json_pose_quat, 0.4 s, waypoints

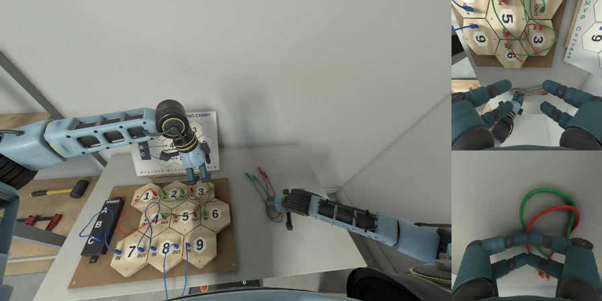R 384 -269 0, 35 -5 -94, 14 99 0, 0, tips 19 -4 108, 19 7 108, -19 5 110, -19 -5 110. L 416 39 254, 0 -22 -97, 100 1 0, 40, tips 19 28 113, 19 -28 113, -19 -28 113, -19 28 112. Base. Head -5 48. Camera 131 -7 671, 67 -6 -74, -9 -100 0
{"right": {"position": [0.384, -0.269, 0.000], "rotation": [0.178, 0.069, 0.981, -0.011], "gripper": 0.000, "thumb": [0.019, -0.004, 0.108], "index": [0.019, 0.007, 0.108], "middle": [-0.019, 0.005, 0.110], "ring": [-0.019, -0.005, 0.110]}, "left": {"position": [0.416, 0.039, 0.254], "rotation": [0.079, 0.700, 0.705, -0.080], "gripper": 0.040, "thumb": [0.019, 0.028, 0.113], "index": [0.019, -0.028, 0.113], "middle": [-0.019, -0.028, 0.113], "ring": [-0.019, 0.028, 0.112]}, "base": [0.000, 0.000, 0.000], "head": [-0.087, 0.837]}

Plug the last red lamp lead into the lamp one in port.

{"right": {"position": [0.338, -0.292, -0.003], "rotation": [0.175, 0.068, 0.982, -0.013], "thumb": [0.019, -0.006, 0.106], "index": [0.019, 0.005, 0.104], "middle": [-0.019, 0.002, 0.104], "ring": [-0.019, -0.003, 0.104]}, "left": {"rotation": [0.078, 0.700, 0.705, -0.079], "thumb": [0.019, 0.029, 0.113], "ring": [-0.019, 0.028, 0.113]}}
